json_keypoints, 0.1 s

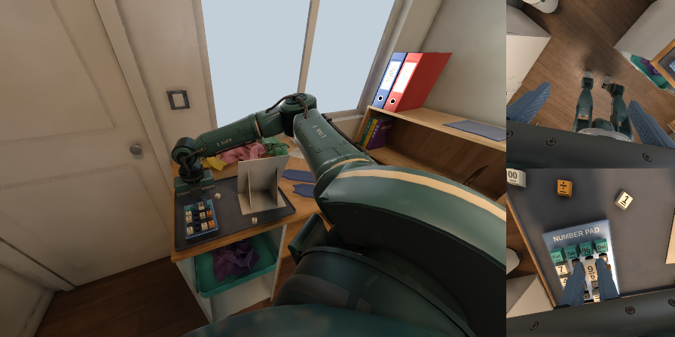R 481 -236 65, 0 -1 -100, -44 -90 0, 18. L 380 170 334, 0 0 -100, 0 -100 0, 110. Base. Head -48 36. Camera 88 -65 501, 54 -60 -59, -74 -67 0
{"right": {"points": [480.9, -235.6, 185.0, 489.5, -219.4, 64.9, 472.8, -253.1, 65.0]}, "left": {"points": [380.2, 170.4, 454.4, 380.1, 105.4, 334.4, 380.0, 235.4, 334.4]}, "base": [0.0, 0.0, 0.000], "head": [-0.837, 0.630]}

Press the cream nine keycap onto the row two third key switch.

{"right": {"points": [479.7, -233.9, 183.6, 487.8, -218.8, 63.5, 471.9, -249.6, 63.6]}, "left": {"points": [380.2, 170.3, 455.0, 380.2, 105.2, 335.0, 380.2, 235.2, 335.0]}}
